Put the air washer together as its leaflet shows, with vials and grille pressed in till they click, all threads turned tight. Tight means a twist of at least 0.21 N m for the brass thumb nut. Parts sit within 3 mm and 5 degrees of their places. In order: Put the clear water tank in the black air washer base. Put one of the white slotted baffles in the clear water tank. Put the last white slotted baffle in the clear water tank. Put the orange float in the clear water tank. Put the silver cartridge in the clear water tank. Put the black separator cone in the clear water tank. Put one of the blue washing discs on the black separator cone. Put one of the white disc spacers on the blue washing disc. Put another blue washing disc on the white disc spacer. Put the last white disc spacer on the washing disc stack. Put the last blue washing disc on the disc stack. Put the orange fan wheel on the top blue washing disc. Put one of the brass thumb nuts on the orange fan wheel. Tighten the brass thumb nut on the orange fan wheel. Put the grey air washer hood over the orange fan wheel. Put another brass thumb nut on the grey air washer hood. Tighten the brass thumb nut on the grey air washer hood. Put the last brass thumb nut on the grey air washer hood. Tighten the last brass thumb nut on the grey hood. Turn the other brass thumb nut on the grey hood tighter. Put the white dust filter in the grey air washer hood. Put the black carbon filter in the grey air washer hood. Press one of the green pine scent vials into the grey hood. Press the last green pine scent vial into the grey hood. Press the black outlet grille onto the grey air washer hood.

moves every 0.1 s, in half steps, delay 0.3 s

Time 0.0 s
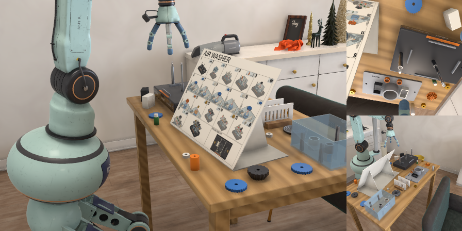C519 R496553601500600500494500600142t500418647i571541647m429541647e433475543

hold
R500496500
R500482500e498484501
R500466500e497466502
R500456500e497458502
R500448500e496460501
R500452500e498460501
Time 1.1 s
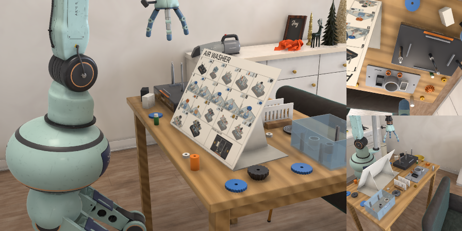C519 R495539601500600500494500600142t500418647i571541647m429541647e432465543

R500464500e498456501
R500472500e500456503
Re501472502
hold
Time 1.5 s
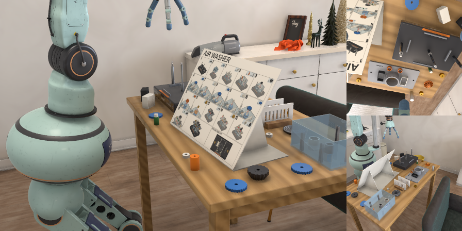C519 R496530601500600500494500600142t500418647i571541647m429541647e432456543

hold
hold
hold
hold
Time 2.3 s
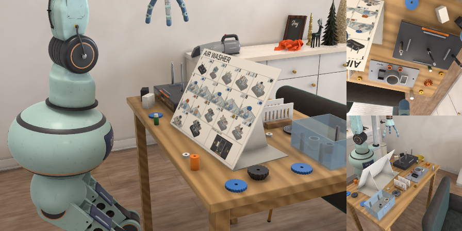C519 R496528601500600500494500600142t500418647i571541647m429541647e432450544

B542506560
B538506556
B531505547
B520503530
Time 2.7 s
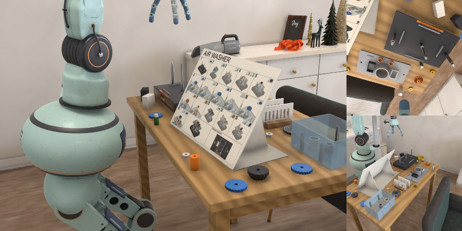C519 R501528612500600500481500598142t500418647i571541647m429541647e443450546

R496498498
hold
hold
hold
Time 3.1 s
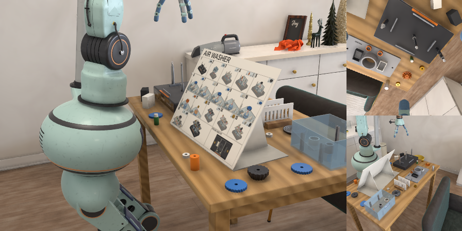C519 R505528624499600500469500595142t500418647i571541647m429541647e457450552

hold
hold
hold
R504490495t500502500i498499500m502499500
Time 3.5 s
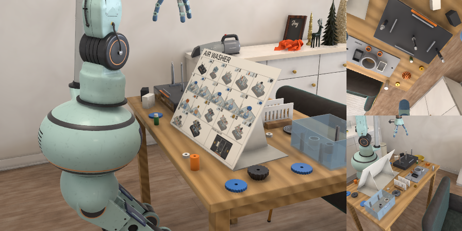C519 R504528623500600500470500595142t500418647i571541647m429541647e456450552

R512482486t500512500i490494500m510494500
R531490465i490494500m510494500
R552504442t500510499i491495499m509495499
R564516428t500507499i491495499m509495499
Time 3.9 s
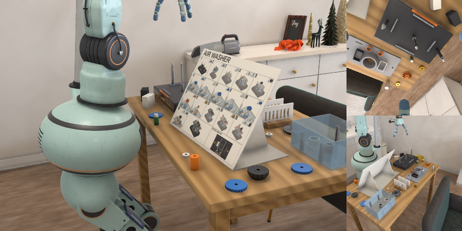C519 R505526622500600500470500595139t500422647i567539647m433539647e455450551

R569520422t500506500i490495500m510495500
R570522420t500505500i489494500m511494500
R572522419t500506500i489494500m511494500
R572522419t500507500i490494500m510494500
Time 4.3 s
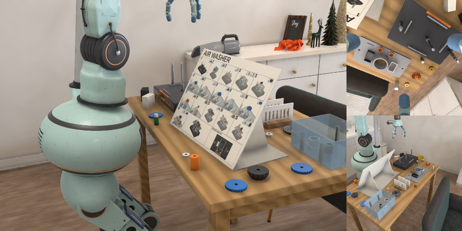C519 R516528609499600501470499595114t500434646i556532646m444532646e453450550

R572522419t500508500i490494500m510494500
R572522416t500509500i490494500m510494500
R572524416t500509500i490494500m510494500
R574524418t500509500i490494500m510494500
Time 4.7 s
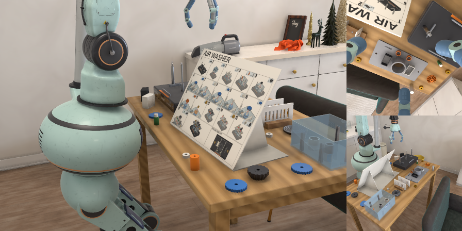C519 R533533590499600501470499595087t500443646i542524647m458524647e456450554

R574522418t500511500i490494500m510494500
R574522418t500512500i496497500m504497500
R574524418t500512500i496497500m504497500
R572524419t500512500i497498500m503498500
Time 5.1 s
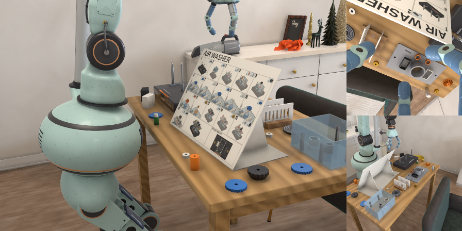C519 R546537574499600501470499595064t500453646i532518647m468518647e463451557

R572524419t500503499i493496498m507496498
R572522419t500514495i479488491m521488491
R574522418499498498500t500504499i495497498m505497498
R574524418t500513497i488493495m512493495
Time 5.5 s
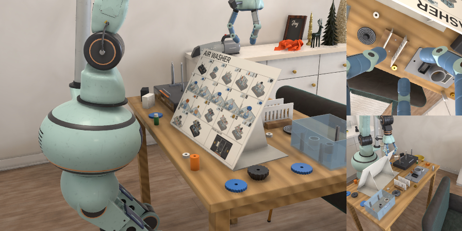C519 R562542556499600501470499595046t500468647i526515647m474515647e476455556

R572526419t500496503i511507505m489507505
R572530419
R572532419
R573534421
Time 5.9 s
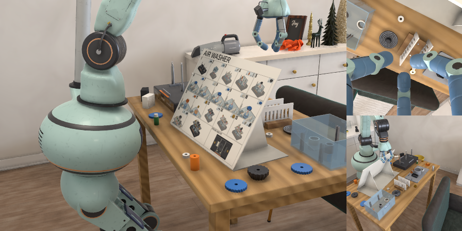C519 R577546538499600501469499595019t500478644i514507642m486507642e492462551

R572536422
R572542422
R570550426
R564560432
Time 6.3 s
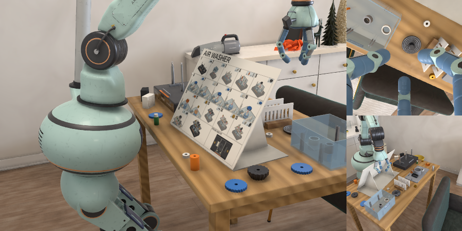C519 R592553521499600501469499595041t500471647i525514647m475514647e507473543

R558572440
R541590462
R524604482
R512604496
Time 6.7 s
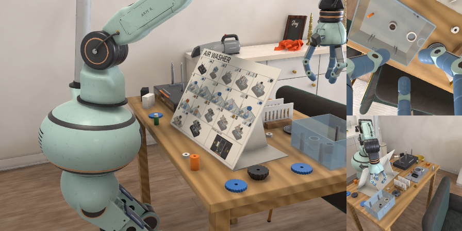C519 R606564505499600501469499595042t500471647i525514647m475515647e522493533

R507592502
R504564502
R503540500499500498500
R500520500
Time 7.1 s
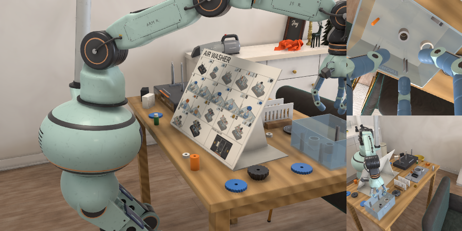C519 R610585501499600501469499595042t500471647i525515647m475515647e529508529

hold
hold
hold
R500498500
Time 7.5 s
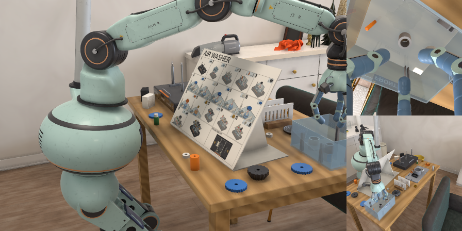C519 R611593501500600500469500595042t500471647i525515647m475515647e530511529

hold
R499498498
hold
R497506500
R497514500
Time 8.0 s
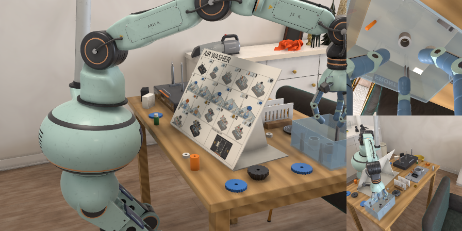C519 R611593501500600500469500595042t500471647i525515647m475515647e530510529

R499528498
R499538498
R500544500
R500542500
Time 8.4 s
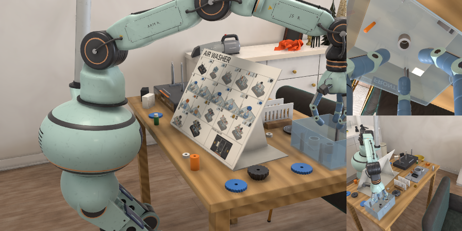C519 R610596501500600500469500595042t500471647i525515647m475515647e531511529

R500544500
R500542500
R500536500
R500530500
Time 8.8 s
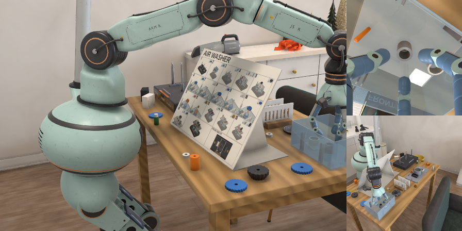C519 R610604501500600500469500595042t500471647i525515647m475515647e532514528

hold
R501504502
hold
hold
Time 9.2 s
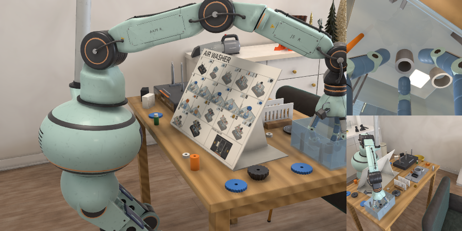C519 R610611501500600500469500595042t500471647i525515647m475515647e533518528

Rt500505500i496497500m504497500
hold
Rt500505500i495497500m505497500
Rt500505500i495497500m505497500
Rt500505500i495498500m505498500
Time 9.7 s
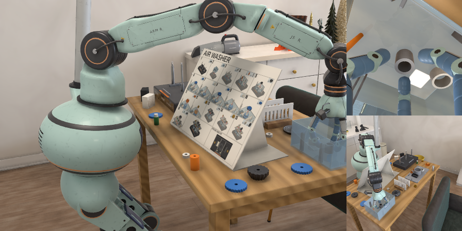C519 R610611501500600500469500595040t500472647i524514647m476514647e533519528

Rt500505500i495497500m505497500
Rt500505500i495497500m505497500
Rt500501500i499499500m501499500
Rt500509496i488493494m512493494
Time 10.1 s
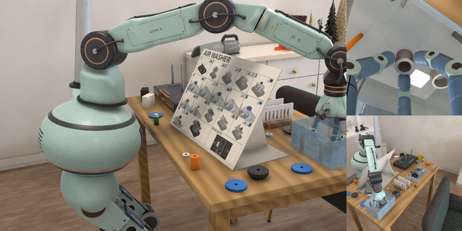C519 R610611501500600500469500595026t500479647i518510647m482510647e533519528

Rt500517490i477487485m522488485
R500500500t500523486i470483478m529484478
R500486500t500517491i478487485m522488486
R498468501500504500500t500516492i478487486m521489487
R498442507500516500500t500518491i475486483m523488485
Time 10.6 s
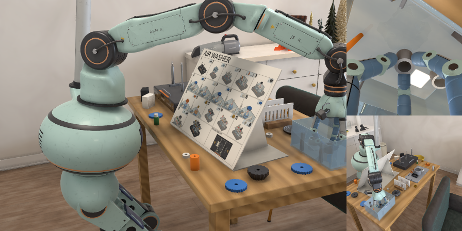C519 R610611501500600500469500595020t500482646i516509647m484509647e533519528

R496422518500528500500t500520489i472484480m526486482
R491424552500542500500t500521488i471483479m527486481
R484444582500548500500
R482458600500550500500
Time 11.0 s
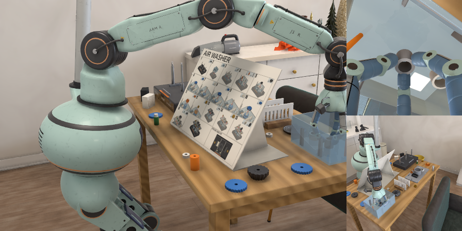C519 R610605502500600500474500596020t500483646i516509647m485508646e532515529

R480468604501548502500
R480472607501546502500
R480474604501546502500
R480472604500546500500
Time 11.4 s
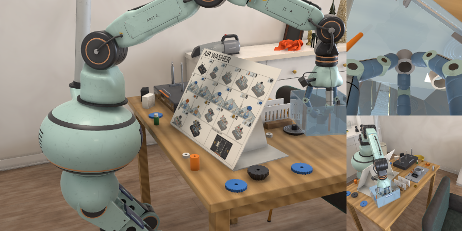C519 R607592517501600500507500600019t500483645i516509646m485508646e527500538

R481472606500546500500
R479472605501546502500
R476472605501548502500
R469472600500548500500
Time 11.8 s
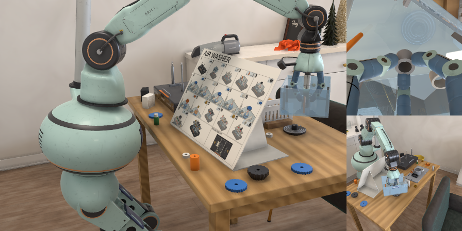C519 R603587540500600500541500591019t500483645i516509646m485508646e523491549

R461472601500550500500
R453472597503550500500
R448472591503550500500
R440470587501550502500t500520489m528487482
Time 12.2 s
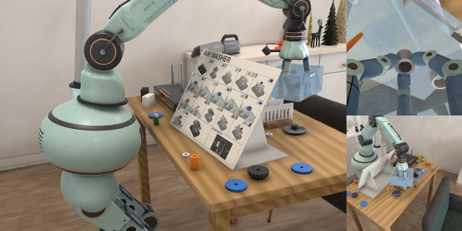C519 R598581563500600499570501571019t500483645i516509646m485508646e518484560

R435472583500550500500
R428472581500550500500
R423474574501550502500
R419474572501550502500
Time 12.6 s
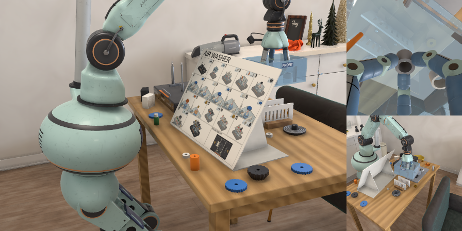C519 R587576583500600499592500540019t500483645i516509646m485508646e509476567

R417474566501550502500
R413474564501550502500
R411474561501548502500
R410476559500546500500
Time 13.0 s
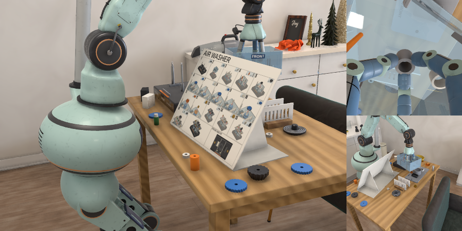C519 R571570600500600499600500504019t500483645i516509646m485509646e498468572

R407476556500548500500
R407476556501548502500
R409476555501546502500
R409476555501546502500i470484478m528487481
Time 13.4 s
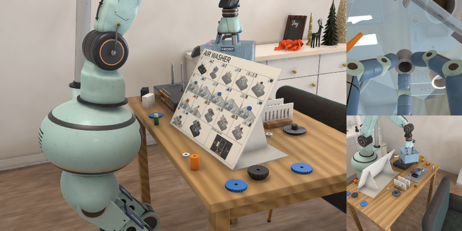C519 R552565614500600499595499468019t500483645i516509646m485509646e486462573

R406476555501546502500
R408478553501548502500
R409484555501550502500
R420506550501552502500
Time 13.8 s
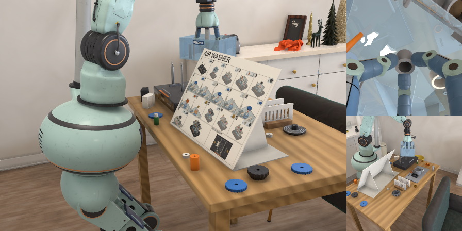C519 R531560626500600499578499437019t500483645i516509646m485509646e476457573

R434526539501552502500
R461534524501540502500
R484528509500522500500
R497516502500510500500
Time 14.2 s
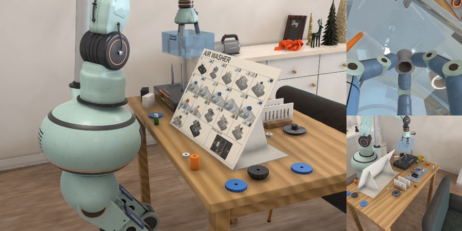C519 R510559639500600499546499411019t500483645i516510646m485509646e470456574

hold
hold
hold
R503506500500498500500
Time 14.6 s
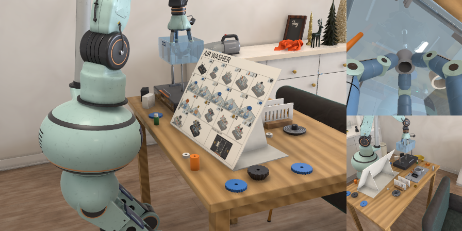C519 R507564641500600499532499405019t500483645i516510646m485509646e471456576

R504516502500494497500
R502530503499496496500
R500542503498498497500
R500554503
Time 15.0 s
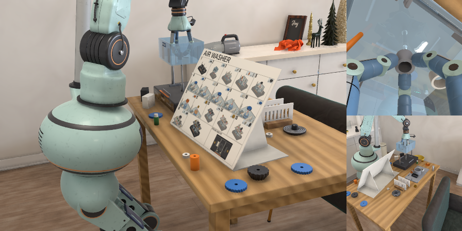C519 R507566641500600499532499405019t500483645i516510646m485509646e471457577

R500560500
R502562499
R500558500
R500544500
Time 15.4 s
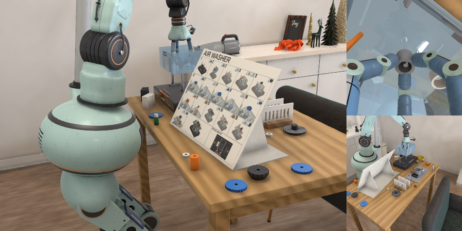C519 R507576642502600498534498406019t500483645i516510646m485509646e473459582

R499526498
R499512498
Ri471482478
hold
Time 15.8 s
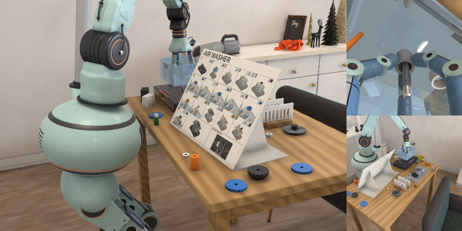C519 R507588642502600498534498406019t500483645i516510646m485509646e478463588

hold
R500500500
R500504500
R502508499
R502510499
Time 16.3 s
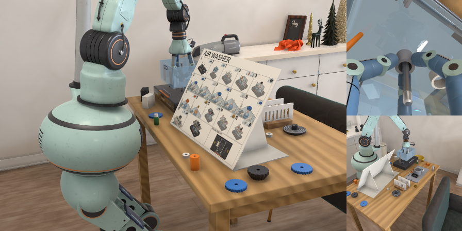C519 R507589642502600498534498406019t500483645i516509646m485509646e478463589

R500510500
R500510500
R500510500
R498508501499500496500
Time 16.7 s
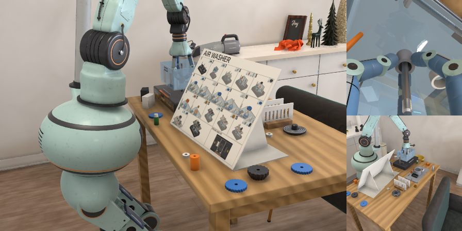C519 R508591642502600498534498406019t500483645i516509646m485509646e479464590

R498510501498498494500
R497510500498500494500
R499510498498500494500
R500508500498500494500
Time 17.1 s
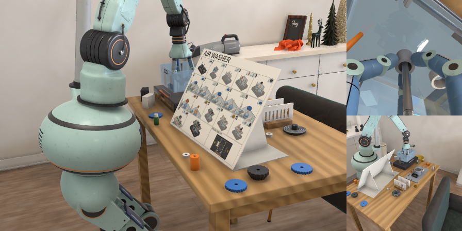C519 R507593642504600498534497406019t500483645i516509646m485509646e479465591

R498508501t501519490i470484478
R498506501
R497504500
R497502500
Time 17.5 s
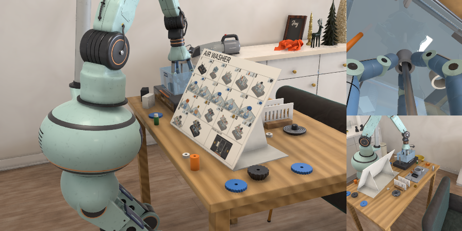C519 R507596642508600496534494406019t500483645i516509646m485509646e479466593

hold
R498500501501500502500
R498500501501500504500
R500502500502500506500
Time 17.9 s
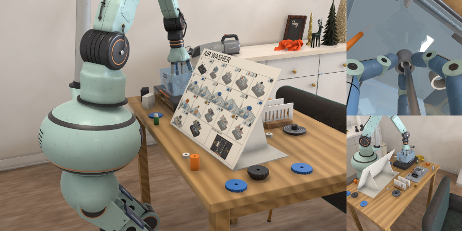C519 R507597642508600496534494406019t500483646i516509646m485509646e479467594

R503504500502500506500
R502504499502500506500
R502502499
R502502499501500502500
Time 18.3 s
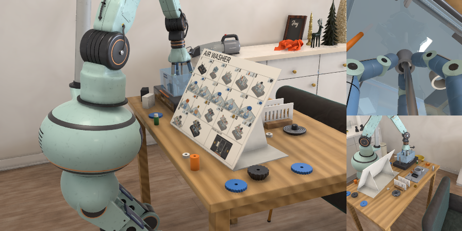C519 R507597642505600497534496406019t500483646i516509646m485509646e480467594

hold
hold
hold
R500502500t500510495i483491490m515493492
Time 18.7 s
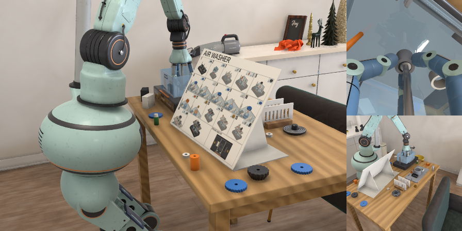C519 R507598642502600498534497406019t500483646i516509646m485509646e481468594

Rt500499500i499500500m501500500
Rt500498500i502501500m498501500
Rt500496500i503502500m497502500
Rt500492500i507504499m493504499
Rt500492500i507504499m492504500
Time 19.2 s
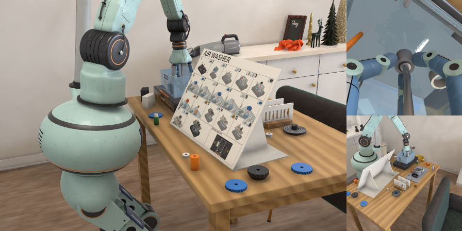C519 R507598642503600498534497406022t500481646i517510647m484510647e481468594

Ri505502500m494503500
hold
R502494499
R502482499
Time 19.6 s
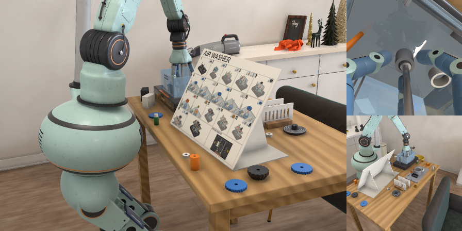C519 R507598642502600498534497406039t500472646i524514646m476514646e481468594

R500462500500498500500i499500500
R500438500500494500500
R500416500500488500500
R500402500498482501500
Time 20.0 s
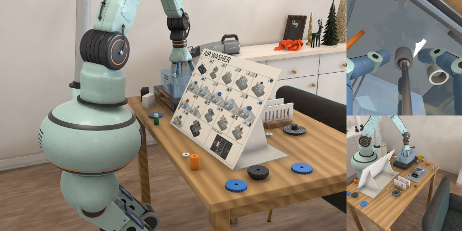C519 R508596641502600498534497406040t500472646i525514647m476514646e480467593

R505398494498478501500
R518400484498476501500
R537416470498472501500
R557438453498468501500
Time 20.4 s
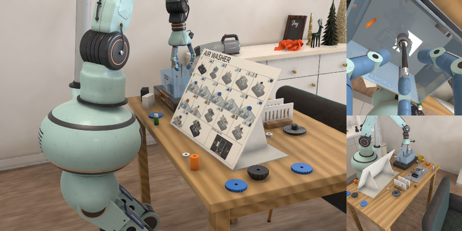C519 R508577641503600498544497410040t500472646i524514646m476514646e475460584

R570466440498468501500
R577492436498470501500
R578510434498474501500
R580522433498476501500
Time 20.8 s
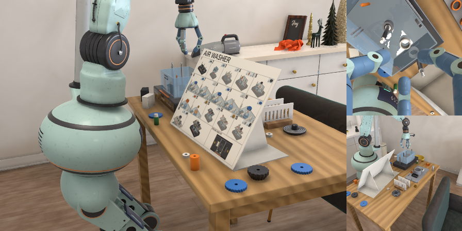C519 R519560631502600499565498424040t500472646i524514646m476514646e471455572

R578528434500476500500
R577534436499478498500
R577538436499480498500
R574538438500480500500
